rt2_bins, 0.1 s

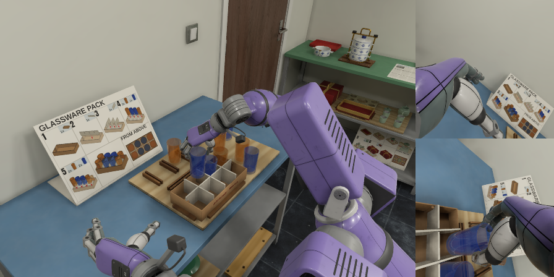R 570 -92 186, 23 -27 -93, 75 66 0, 50, tips 15 13 124, 24 78 126, 6 77 125, -10 42 56. L 484 338 317, 52 -79 -33, -84 -54 -5, 96, tips 15 12 123, 21 -106 124, 4 -106 125, -13 -107 122. Base. Camera 152 630 815, 39 -73 -56, -87 -49 3

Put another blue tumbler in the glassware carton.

0 129 128 116 128 128 128 161 128 128 128 128 128 128 128 128 128 128 128 128 128 128 128 128 128 128 0 128 128 128 128 128 128 128 128 128 128 128 128 128 128 128
